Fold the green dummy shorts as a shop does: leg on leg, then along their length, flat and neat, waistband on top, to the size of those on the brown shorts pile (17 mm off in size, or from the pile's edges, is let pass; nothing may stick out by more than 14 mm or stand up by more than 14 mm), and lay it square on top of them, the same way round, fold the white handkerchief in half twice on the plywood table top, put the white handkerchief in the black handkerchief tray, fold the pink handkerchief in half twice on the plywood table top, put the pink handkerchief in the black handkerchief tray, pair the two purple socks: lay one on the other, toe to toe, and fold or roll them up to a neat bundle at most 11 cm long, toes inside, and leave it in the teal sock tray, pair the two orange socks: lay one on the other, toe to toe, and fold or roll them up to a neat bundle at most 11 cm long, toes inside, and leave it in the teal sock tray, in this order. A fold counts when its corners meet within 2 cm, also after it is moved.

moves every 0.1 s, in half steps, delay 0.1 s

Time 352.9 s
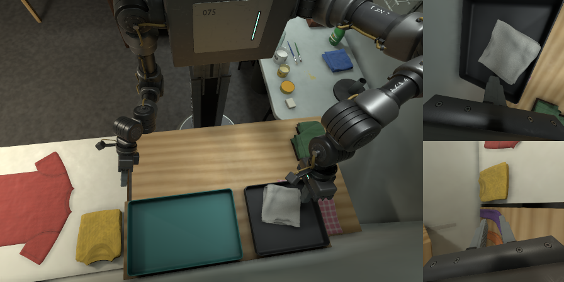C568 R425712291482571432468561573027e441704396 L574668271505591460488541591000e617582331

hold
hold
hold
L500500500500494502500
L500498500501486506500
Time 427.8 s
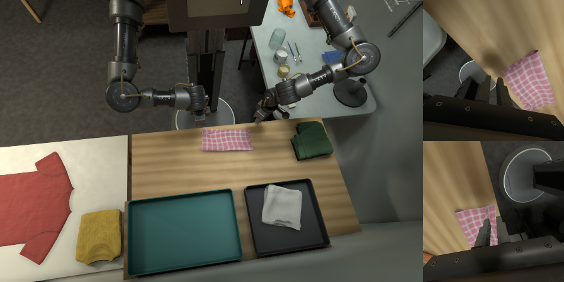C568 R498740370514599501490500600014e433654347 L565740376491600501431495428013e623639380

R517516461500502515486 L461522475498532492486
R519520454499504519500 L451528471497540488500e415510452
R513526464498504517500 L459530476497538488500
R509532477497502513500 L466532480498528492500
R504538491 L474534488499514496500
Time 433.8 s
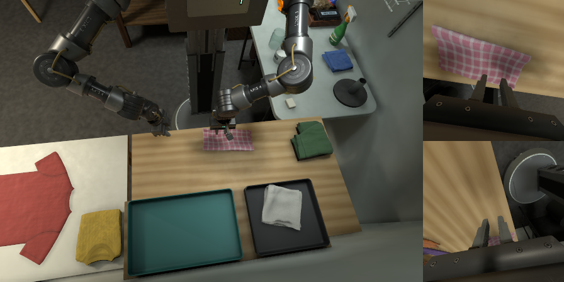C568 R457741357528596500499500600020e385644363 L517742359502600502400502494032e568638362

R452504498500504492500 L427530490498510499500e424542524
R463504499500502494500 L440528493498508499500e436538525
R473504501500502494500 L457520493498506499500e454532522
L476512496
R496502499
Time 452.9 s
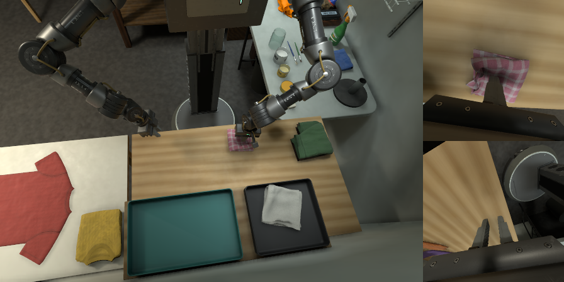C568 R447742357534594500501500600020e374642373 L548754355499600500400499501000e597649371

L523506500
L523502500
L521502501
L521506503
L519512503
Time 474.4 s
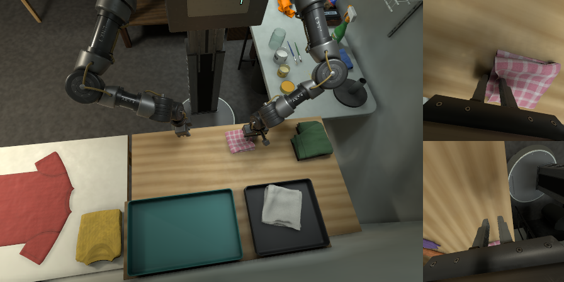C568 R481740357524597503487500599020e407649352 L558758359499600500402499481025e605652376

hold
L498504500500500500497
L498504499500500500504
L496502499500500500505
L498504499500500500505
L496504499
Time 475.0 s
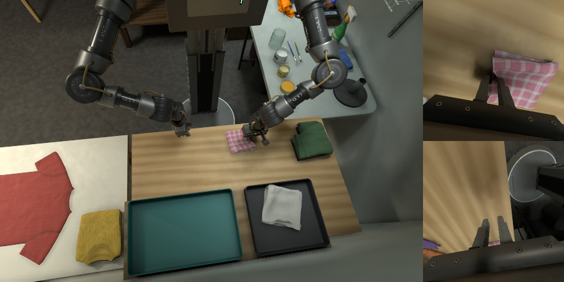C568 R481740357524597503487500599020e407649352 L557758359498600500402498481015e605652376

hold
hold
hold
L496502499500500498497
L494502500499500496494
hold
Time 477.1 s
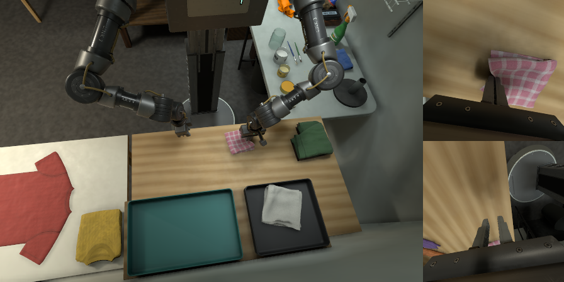C568 R481740357524597503487500599020e407649352 L555758359500600500402500482002e602653374

L496478501497500513500
L490466501497500519500
L485464500497500519500
L489476499498500515500
hold
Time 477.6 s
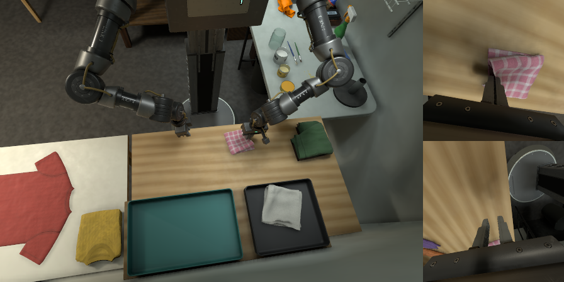C568 R481740357524597503487500599020e407649352 L553753359489599498402489482002e610650377

L498498499
hold
hold
hold
L491482498498490507500
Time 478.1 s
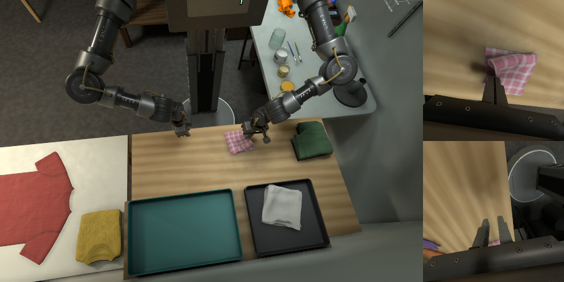C568 R481740357524597503487500599020e407649352 L553751358486599498403486482002e611650377

L482462494496482516500e527484508
L475454490496484516500e524480504
L471458491497494511500
L462464489498498507500
L460470488
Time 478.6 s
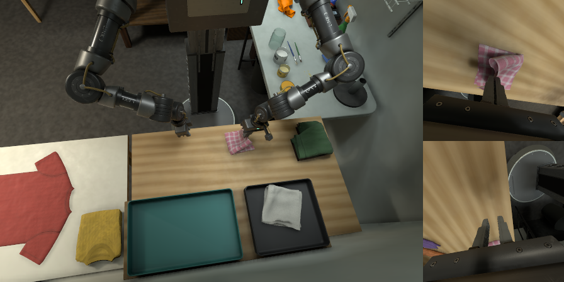C568 R481740357524597503487500599020e407649352 L548744357478597494406477473002e615646378

L471482493
L489492497
hold
hold
hold
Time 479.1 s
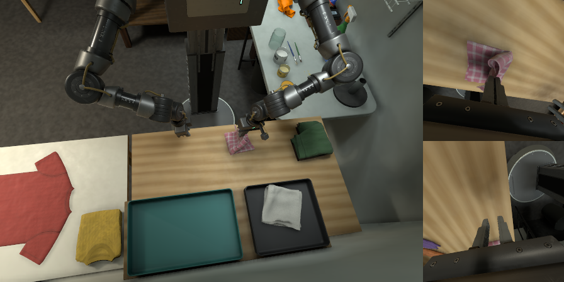C568 R481740357524597503487500599020e407649352 L542740355477597493407476473002e612645375

hold
L485502500498500507500
L473506499496500516500
L471512501494500524500
L482514501492500527500
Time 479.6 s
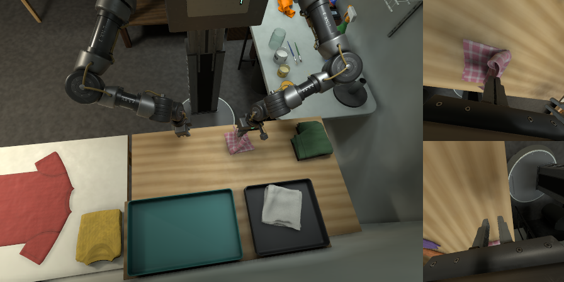C568 R481740357524597503487500599020e407649352 L540740355472596492408471474002e613647377

L492510500494500518500
hold
hold
hold
hold
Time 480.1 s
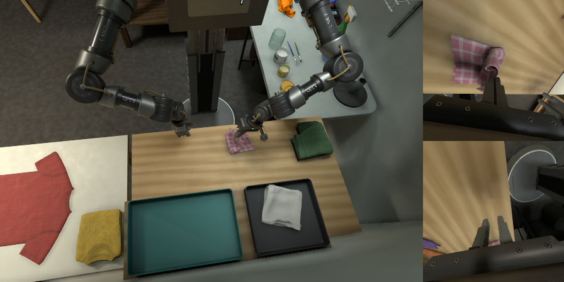C568 R481740357524597503487500599020e407649352 L537742355461591489412459475002e617651382

hold
hold
L516500504495500514500
L529500507492500527500
L540504510490500534500
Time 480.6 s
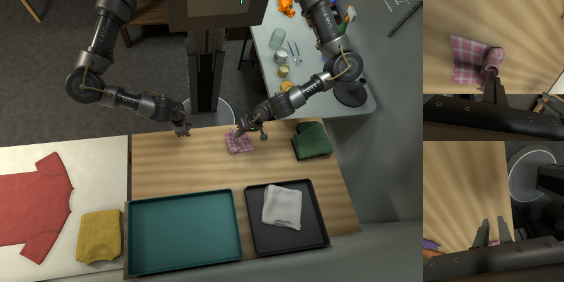C568 R481740357524597503487500599020e407649352 L538742355459590488413457475002e619651383

L542506510489500536500
L540514510489500536500
L533518508490500534500
L524524506490500532500
L520524505491500529500
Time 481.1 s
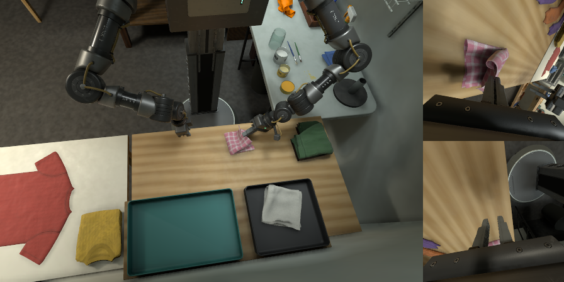C568 R481740357524597503487500599020e407649352 L548744358434573482430432480002e634657401

L514516505494500518500
hold
hold
hold
L498500500
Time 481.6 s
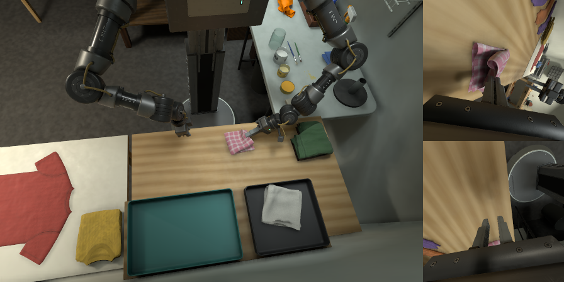C568 R481740357524597503487500599020e407649352 L551748358425563479439422483002e635661407

hold
L500502502
L504512507501500498500
R502500500500500500503 L507522511502500493500
R516502500500498500500 L506524509502500491500
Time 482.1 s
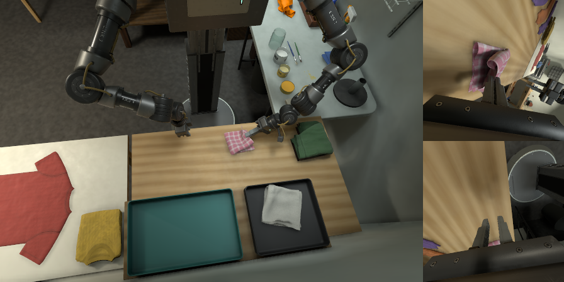C568 R481740357524597503487500599020e407649352 L551749359426563479439423483002e635661407

R535502501500496500506 L505520503
R557502504500494500500 L504516501501500496500
R573504504500494500500 L504514499501500496500
R583504503500494500500 L501512498501500496500
R585506503500494500505 L501510496501500496500
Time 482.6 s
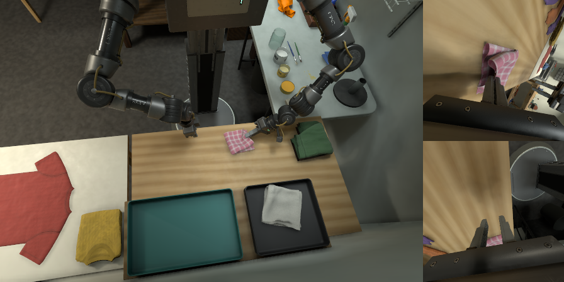C568 R491741357524597504484500599026e417651349 L552754360429568480435426482002e633662406

R585506503500494500500 L500508494
R585508503500494500503e591506493 L502508493501500498500
R583508503498494500500 L501508496
R579508502499494502503 L501508498
R577508503499494502500 L500508500
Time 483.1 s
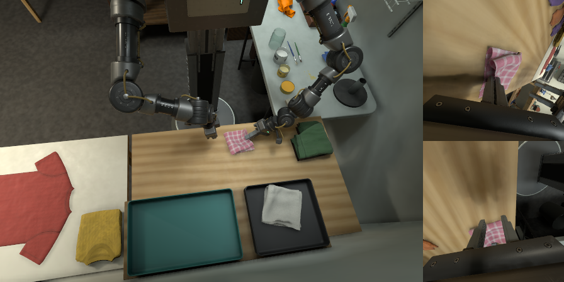C568 R512743358523597505478500598034e439654347 L552756358431570481433428481002e632663405

R573510504499494502500 L500506500
R573512502499494502500
R572514500
R570518499500498502500
R560522499499498502500
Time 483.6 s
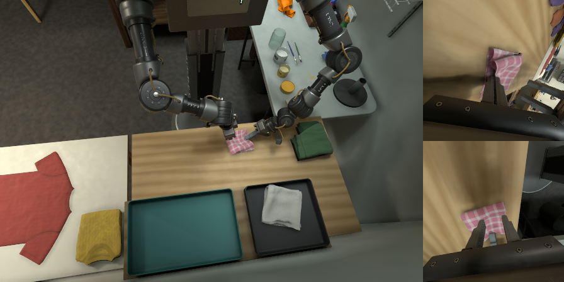C568 R531745358521598506474500596037e460655350 L552757358431569481433428481002e631663405

R544526501499498502500
R530528505499500502500
R515520502499500502500
hold
hold
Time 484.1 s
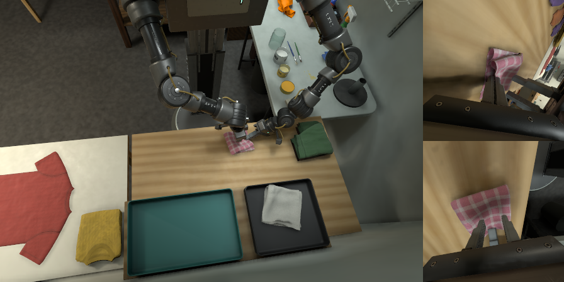C568 R542751359518598505473500596037e473658355 L552757358430569481433428481002e631663405

hold
hold
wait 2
R500502498
hold
hold
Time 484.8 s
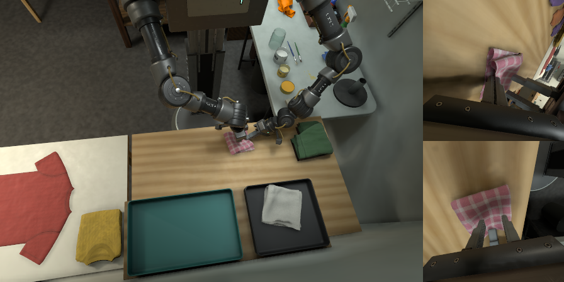C568 R542752359518598505473500596037e473658355 L552757358430569481433428481002e631663405

hold
R504512501500500502500
R506526500499500504500
R505530503498500507500
R500524498498500507500
R491514496
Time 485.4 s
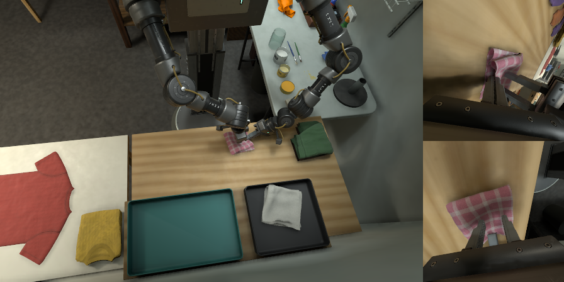C568 R542756359515599504473500596037e477659358 L552757358430569481433428481002e631663405

R480508493499500502500e490496492
R471502491
R466500488
R466500488
R468500488
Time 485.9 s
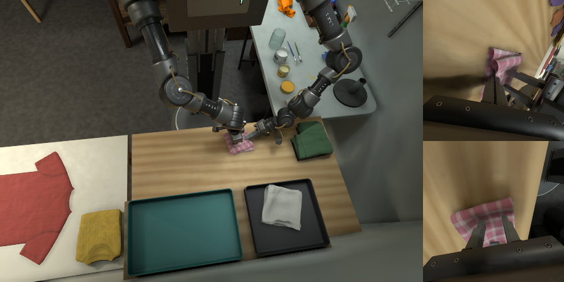C568 R536758357513599503473500596037e474659357 L552757358430569481433428481002e631663405

R471500491
R475500492
R484502496
hold
hold
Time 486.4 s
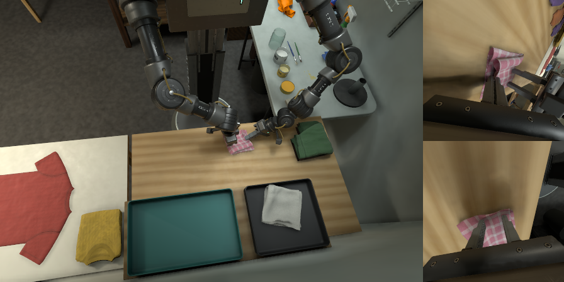C568 R531757355514599503473501596037e468659354 L552757358430569481433428481002e631663404

hold
R487502497500500506500
R480502493497498513500
R478504493496498516500
R486504495495498514500
R495504497498498509500
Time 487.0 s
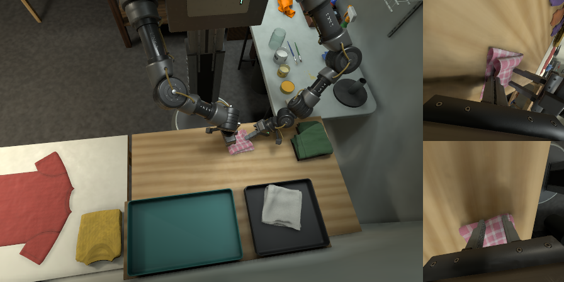C568 R527758355506600502471500596037e469658354 L552757358430569481433428481002e631663404

R500506498
hold
R500500500
R500492500
R498482500498500500500
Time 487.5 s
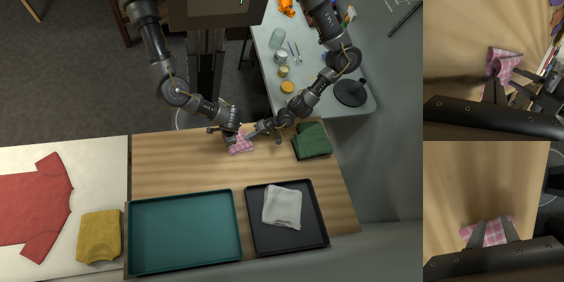C568 R527758354504600501471500596037e472658355 L552757358430569481433428481002e631663404

R496484509
R494494518
R496512516
R498520507
R500518500
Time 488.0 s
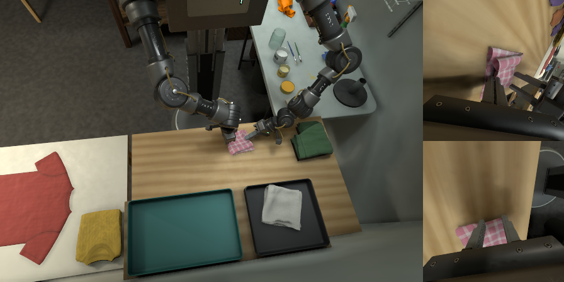C568 R526757357503600500471501596037e470658354 L552757358430569481433428481002e631663404

R502506500
R503492495
R506482490
R510482475
R514494465
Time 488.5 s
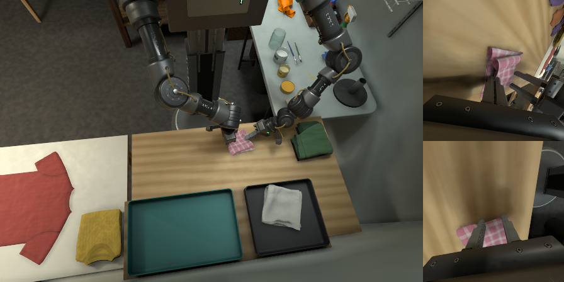C568 R527756356503600501471500596037e471658355 L552757358430569481433428481002e631663405

R511510470
R504522484
R499518496
R500504500
R496478501502502493500 L500506502
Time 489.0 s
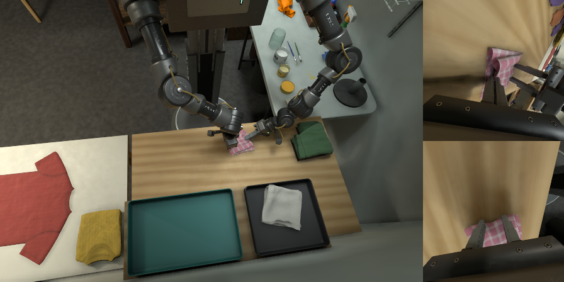C568 R528758351503600501471500596037e474658356 L552757358430569481433428481002e631663404

R488456501505504486497e437480465
R465442507506506482500e406476454
R444442516506508484494
R424450519504508484500
R412458521505508486497
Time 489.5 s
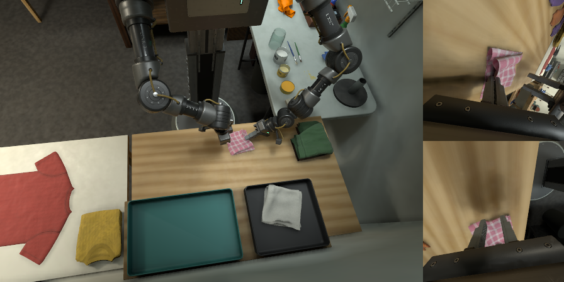C568 R521747353515599504475500597031e457654348 L552757358430569481433428481002e631663405

R409470515503508489500
R411480508502506493500
R414486504501506496500
R416490501501506498495e407484507
R413492500501508498500
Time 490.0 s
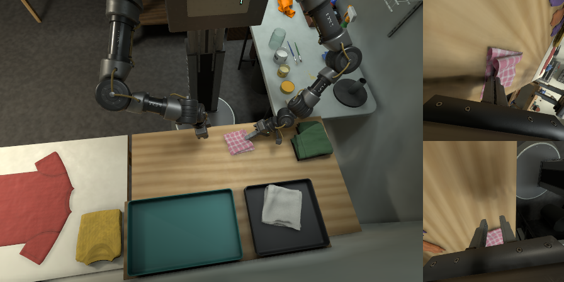C568 R498740356523597503481501598023e428652347 L552757358430569481433428481002e631663405

R412492496501508498500
R411494492503506495500
R415498491501506496500
R445500494
R479500497500502500497
